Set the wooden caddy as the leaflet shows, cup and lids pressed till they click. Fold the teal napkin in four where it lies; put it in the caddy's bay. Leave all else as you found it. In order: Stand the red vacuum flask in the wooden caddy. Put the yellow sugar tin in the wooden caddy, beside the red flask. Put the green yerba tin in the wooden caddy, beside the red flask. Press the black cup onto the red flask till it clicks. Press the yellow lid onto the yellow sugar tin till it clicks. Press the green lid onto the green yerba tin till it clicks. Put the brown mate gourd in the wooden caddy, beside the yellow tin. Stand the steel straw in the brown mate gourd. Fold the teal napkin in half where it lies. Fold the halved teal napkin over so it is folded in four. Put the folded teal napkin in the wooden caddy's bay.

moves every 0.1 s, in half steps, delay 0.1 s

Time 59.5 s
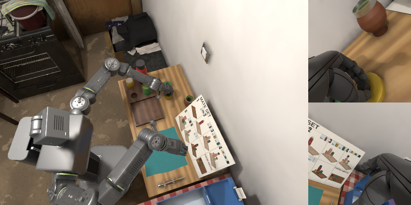C563 R516720303500600500600500498081t513490603i518589604m503590605r489590602l476588586e445681243 L515816423499600500405499470017t512479605i520450606m505448606r492466556l482467550e425742431

L496496498t503477492i498508496m499510496r500500497l501500498
L490478495l501500498
L483454489t502478492i498510496m500511495r500500498l501500498
L466426475i498512496m500512495r500500498
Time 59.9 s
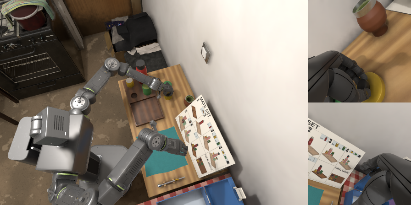C563 R516720303500600500600500498081t513490603i518589604m503590605r489590602l476588586e445681243 L515815423499600500405499470013t513475604i520450605m505449605r492466553l483467548e424742431

L449406462r500500498l500500498
L433392455t502476491i497513495m499514494r500500498l500500498
L422388450t502473489i497514494m499515493r500500498
L413390451t502472488i497515494m499515492r500500498l500499498
